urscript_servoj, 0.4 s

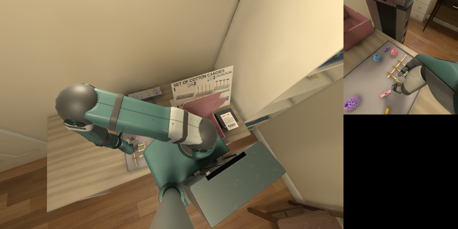R joints -56 57 111 36 -112, 272 244 99, 40 -41 -82, -90 -1 -43, 14, tips 15 26 124, 16 68 126, 7 43 74. Torso joints 795. Base. Head -30 66. Camera -8 144 943, 36 -20 -91, -49 -87 0
servoj([-0.9708, 0.9919, 1.9368, 0.6277, -1.9574])
rq_move(217)
set_thumb([0.015, 0.026, 0.124])
set_index([0.016, 0.068, 0.126])
set_middle([0.007, 0.043, 0.074])
set_torso([0.795])
set_base([0.000, 0.000, 0.0000])
set_head([-0.5150, 1.1480])

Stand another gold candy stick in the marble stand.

servoj([-1.2313, 1.1710, 1.6914, 0.9883, -2.0740])
rq_move(218)
set_index([0.015, 0.068, 0.126])
set_base([0.000, 0.000, 0.0004])
